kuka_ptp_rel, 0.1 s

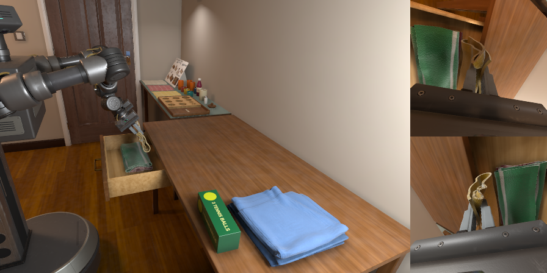R joints 108 -1 -120 112 -71 -27 115, 548 -49 844, 59 -2 -80, -80 3 -59, 11. L joints 102 20 -113 121 -73 -36 98, 554 147 844, 60 -2 -80, 80 -3 60, 11. Torso joints 625. Base. Camera 343 -1202 1353, 41 81 -41, 90 -43 6

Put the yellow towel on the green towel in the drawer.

R: PTP_REL {A1 -0.03, A2 -0.09, A3 0.32, A4 0.57, A5 -0.15, A6 0.89, A7 0.57}
R: GRIP(8.2)
L: PTP_REL {A1 0.85, A2 -0.35, A3 -1.21, A4 0.68, A5 1.13, A6 1.08, A7 0.75}
L: GRIP(8.2)
